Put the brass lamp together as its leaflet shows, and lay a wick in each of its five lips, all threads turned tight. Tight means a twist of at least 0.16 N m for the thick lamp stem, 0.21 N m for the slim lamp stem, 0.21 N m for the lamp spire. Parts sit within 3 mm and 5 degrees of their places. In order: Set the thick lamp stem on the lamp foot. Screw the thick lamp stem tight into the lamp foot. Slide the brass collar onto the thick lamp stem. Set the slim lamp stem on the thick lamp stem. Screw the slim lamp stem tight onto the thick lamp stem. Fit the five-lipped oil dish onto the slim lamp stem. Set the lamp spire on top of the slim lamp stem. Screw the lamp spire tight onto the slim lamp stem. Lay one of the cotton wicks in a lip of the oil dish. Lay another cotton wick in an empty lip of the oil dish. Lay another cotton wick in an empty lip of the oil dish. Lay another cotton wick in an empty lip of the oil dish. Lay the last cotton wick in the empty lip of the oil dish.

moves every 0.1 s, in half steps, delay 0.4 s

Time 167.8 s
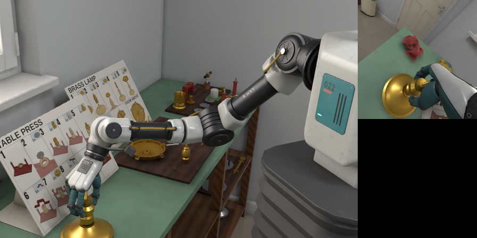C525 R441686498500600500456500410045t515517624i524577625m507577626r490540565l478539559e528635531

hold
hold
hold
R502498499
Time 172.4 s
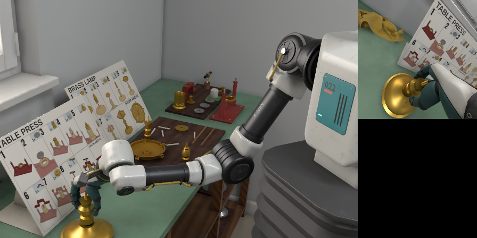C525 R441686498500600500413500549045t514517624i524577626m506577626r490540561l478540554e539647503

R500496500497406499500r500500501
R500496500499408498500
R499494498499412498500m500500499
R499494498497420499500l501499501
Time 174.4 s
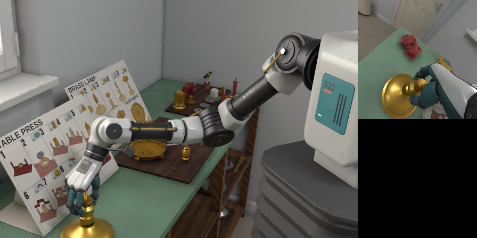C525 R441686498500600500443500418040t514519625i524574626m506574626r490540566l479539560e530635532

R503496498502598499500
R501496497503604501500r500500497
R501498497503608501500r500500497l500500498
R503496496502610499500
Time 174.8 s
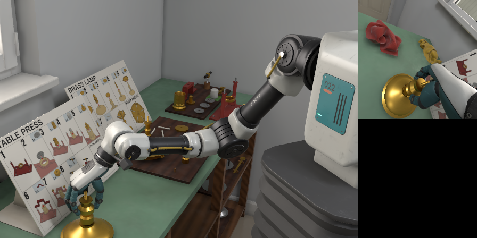C525 R441686498500600500407500464038t515521624i524574625m506574625r490540563l479539557e540642528

R501496497502610499500
R502498499502610499500t502512498i498492499r500501498l500501498
R502496499502610499500
R501496497502606499500
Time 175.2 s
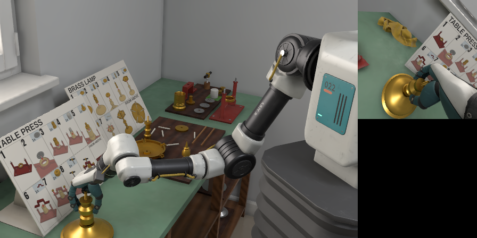C525 R441687498500600499408500540038t515521624i525573625m506574625r490540559l479540554e542648511

R501496497502602499500
R502496499500592500500t503513498r499501499l500501499
R502496499500576500500
R502496499500564500500
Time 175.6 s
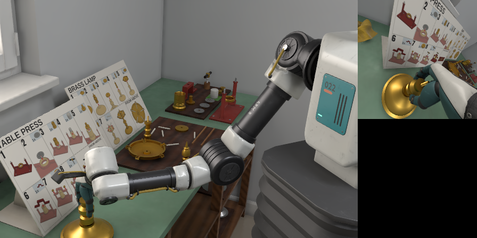C525 R441687497500600499465500594038t515520624i524573626m506573625r490541557l479541552e531642493

R503496498500542500500r500502499
hold
hold
R503496501499498498500t503510498i499493499m500495499
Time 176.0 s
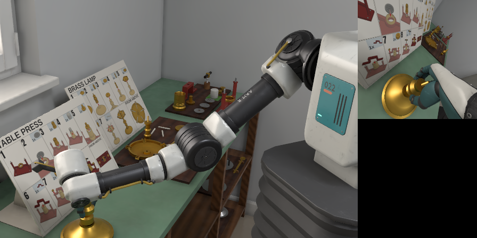C525 R440687497500600500527500596038t514521624i524573626m506573625r490541556l478542551e515627484

R503496501499494498500t501504499i500497499m500498499
R502496499500484500500t500499500i500501500m500501500r500499500
R502496499500470500500t500498500i500503500m500503500
R502496499500452500500t500497500i500504500m500504500
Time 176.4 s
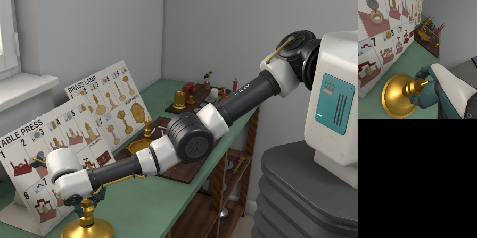C525 R441687497500600500539500592038t515521624i524573626m506574625r490543556l478542550e509620482

R504496500500432500500
R506496499498414501500m500501500r500500501l500499501
R506496499498402501500m500499500r500500504l500499503
R504496500501394502500r500498507l501497504
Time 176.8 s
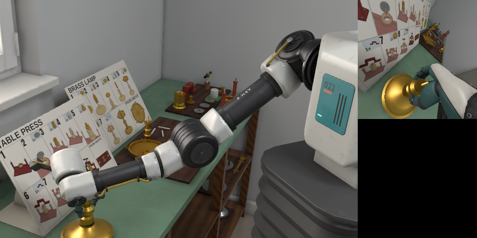C525 R440686497500600500523500597042t515519624i524575626m506576625r490542556l478542550e512624483

R504496500501392502500i500499500l501498506
R503496501500390500500r500500504l500499503
R502496499500390500500r500501503l500500502
R502496499498390501500r500500502l500500502
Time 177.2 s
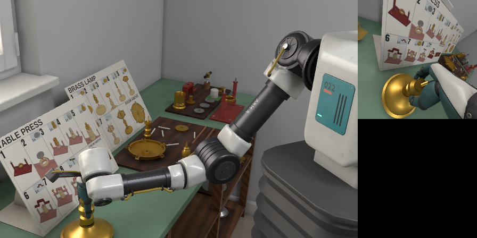C525 R441687497501600499459501591046t515517624i524578626m506577625r490542558l478541552e528640491

R502496499498390501500r500500502
R502496499498394501500
R500496500497400499500i499500500r500500501l501500502
R500496500497406499500
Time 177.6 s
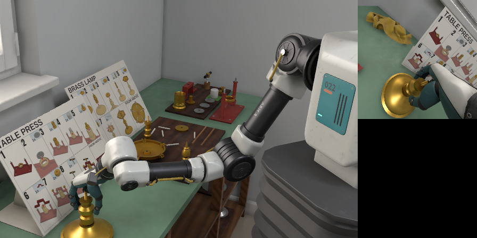C525 R441687498501600501405500533045t515517624i524577626m506577625r490541564l478539557e541648507

R499496498497410499500
R499496498499414498500
R500494500499420498500
R502494499497432499500
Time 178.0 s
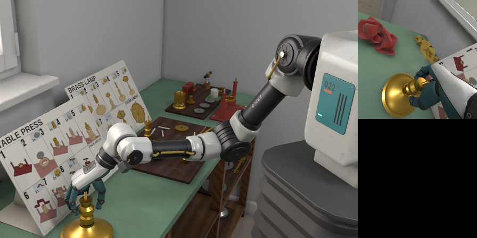C525 R441687498500600501409500458045t515517624i524577626m506577625r490541566l479539559e541644526

R502494499497460499500
hold
R502496499
hold
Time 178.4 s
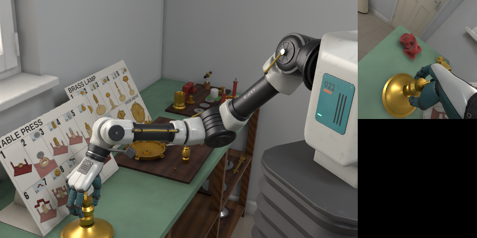C525 R441687498500600501450501413045t515517624i523577626m506577625r490541566l479539560e531636532

Rt500505500i500495500m500495500
R502496499500504500500
R502496499500510500500i500494500m500498500
R502498499501522502500t500501500i500499500
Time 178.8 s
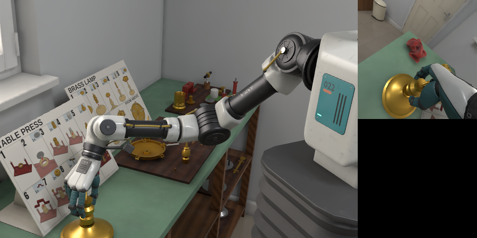C525 R441686498500600500461500408045t515517624i523577626m506577625r490541566l479539560e527634531

R503498501501536502500t501506499i500497499m500497499r500500499l500500499
R504498500500554500500t501511498i499495498m500494498r500500497l500500497
R503498498500570500500t502513498i499493499m500493498
R503496498500580500500r500500497
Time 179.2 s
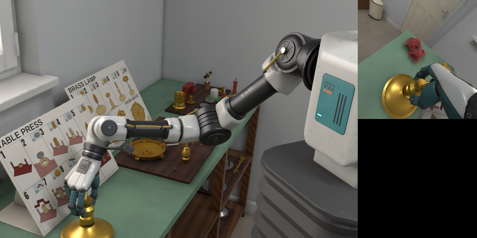C525 R441686498500600500456500410040t515519624i524574626m506575626r490541566l479539560e527634531

R503496498500586500500i499492499m500493498r500500497l501501497
R503496498500594500500
R503498498503600501500r500500497
R502498499503604501500r500500497l500500498
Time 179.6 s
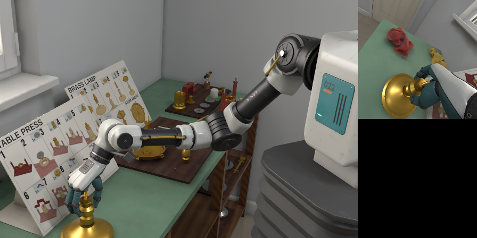C525 R441687498500600500422500437038t514521624i524574625m506574625r490541563l479539557e535639532

R502496499502610499500
R502496499502610499500r500501497l500500498
R501498497502610499500
R501498497502608499500
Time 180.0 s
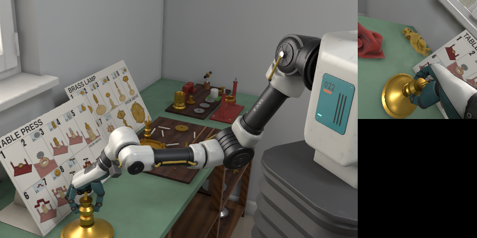C525 R441687498500600499400500502038t515521624i524574626m506574625r490541560l479540554e543646521

R502496499502608499500m500494499r499501499l500501499
R502496499502606499500
R502496499503598501500
R502496499501590502500
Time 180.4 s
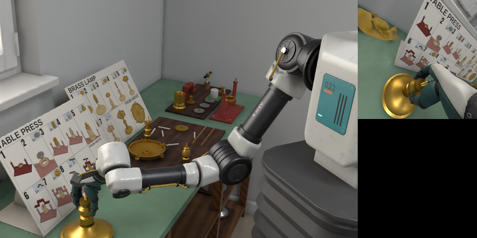C525 R441687497500600499433501574038t515521624i524574625m506574625r490541557l479540552e537646500

R502496499500574500500
R502496499500560500500
R504496500500538500500
hold
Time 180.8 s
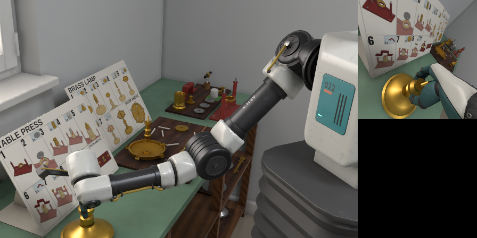C525 R441687497500600500503500600038t515521624i524573625m506573625r490542556l478541551e522634487

hold
hold
hold
hold
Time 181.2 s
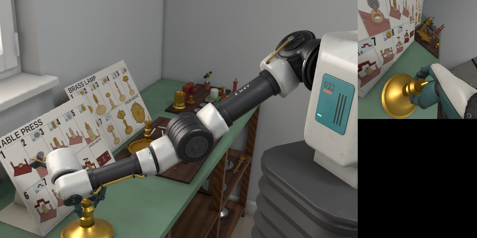C525 R441687497500600500539500592038t515521624i524573625m506574625r490542556l478541551e509620482

R504496500
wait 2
R504494500500498500500t501507499i499496499m500497499l500501500
R504494500500494500500t500501500i500499500m500499500l500501500
R504496500500484500500t500498500i500502500m500502500l500499500
R504496500500470500500t500497500i500504500m500504500l500499500
R504496500501450502500
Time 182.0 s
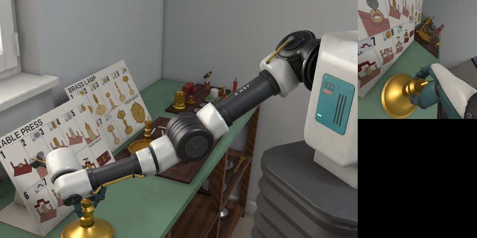C525 R441687497500600500539500592038t515521624i524573625m506573625r490542556l478541551e509620482

R504496500501432502500i500502500m500502500
R506496499500412500500t500499500r500500501
R503496498500398500500r500499504l501500502
R503498501500392500500l501499505
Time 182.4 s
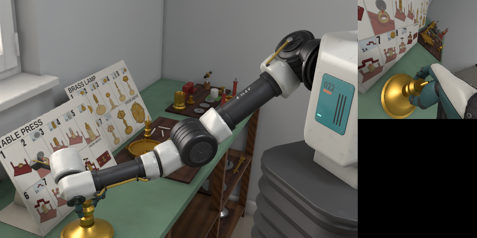C525 R441687497501600500528500596042t515518625i524575626m506575625r490542556l478541551e513625484

R503496501500392500500r501497504l501499504
R503496501498392501500r500499505
R502496499498390501500l500500502
R502496499498388501500i500499500r500501504
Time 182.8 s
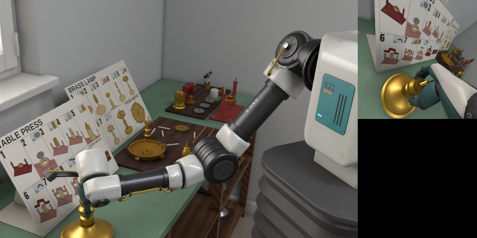C525 R441687497500600500476500597045t515517625i524577625m506577625r490542557l478541551e529641491

R502496499498392501500r500500502l500500502
R500496500498396501500
R499496498498402501500l501500502
R501496497497406499500
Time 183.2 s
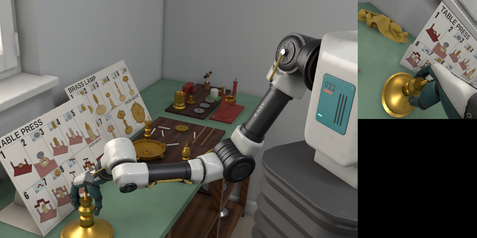C525 R442687498501600500408501540046t515517625i524578626m506577625r490540563l478539556e542648508

R502496499499410498500i500498500
R500494500499414498500m501499500
R500496500497420499500i500499500
R500494500497436499500
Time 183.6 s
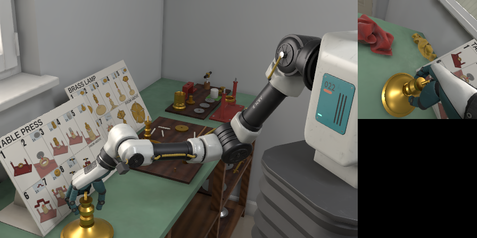C525 R441687498500600501407500464046t515517625i524578626m506577625r490540566l478539558e541644527

R502494499497464499500
hold
hold
R500496500500504500500t500503500i500497500m499497500
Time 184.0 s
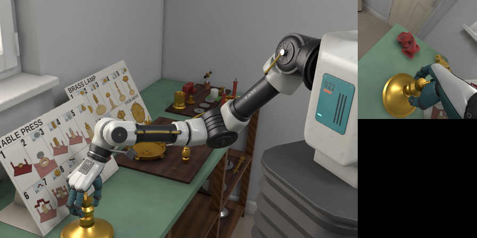C525 R441687498500600501447500415045t515517625i524577626m507577626r490540566l479540559e531636532

R500496500502510499500t500505500i500494500m499494500
R502496499502522499500m500499500
R503498501500534500500t500505500i499500500
R503498501500552500500t500503499i499497499m500497499
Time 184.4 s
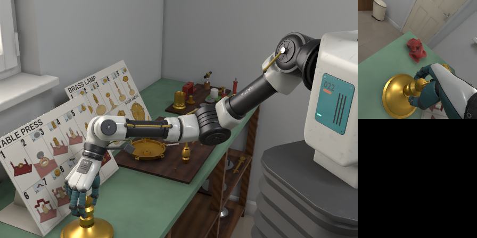C525 R441687498500600500461499408045t515517625i524576626m507577626r490540566l479540559e527634531

R503498501501568502500t501507499i499494499m500493499r500501499l500500499
R503498498501580502500t501511498i499490498m499491498r500500497l500500497
R503496498500588500500t501512498
R503496498500594500500r500500497
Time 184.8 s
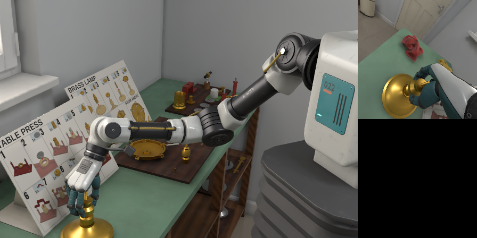C525 R441686498500600500447500415040t515520625i524574626m507576626r490540566l479540559e530635532

R503498498502598499500r500500497l501501498
R503498498502604499500l501501498
R504496500503608501500t502512498r500500497l501501498
R502496499503608501500r500500497l500500498
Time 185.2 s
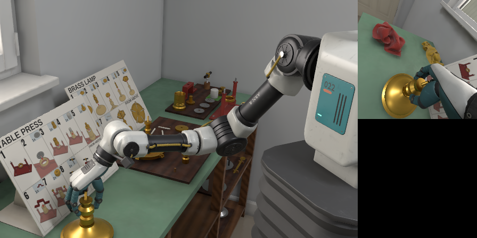C525 R441687498500600500410500457038t515521624i524574626m506574626r490540563l479540557e540642529

R502498499502608499500
R502496499502610499500t500510498i499492499m500495499r500501498l500500498
R502496499502610499500t500508498i499494499m501496499r500501498l500501498
R502496499502606499500
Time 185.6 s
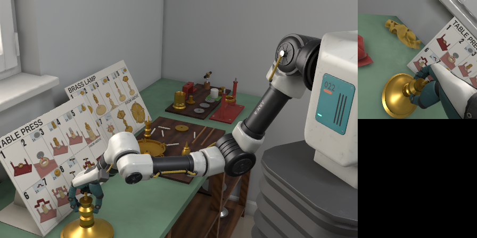C525 R441687498500600499405500531038t515521624i524574626m506574626r490540560l479541555e542648511

R502496499500600500500r500501499
R503496498500592500500
R502496499500576500500
R502496499500562500500t502510499r499501499
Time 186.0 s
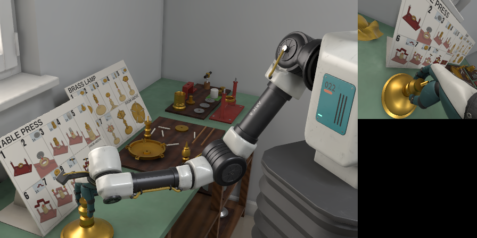C525 R441687498500600500457500590038t515520624i525573626m506573626r490541558l479541552e531642493

R504496500500540500500
Rt503512498i499494499m500495498r499502499
Rt503509498i499495499
Rm500496499
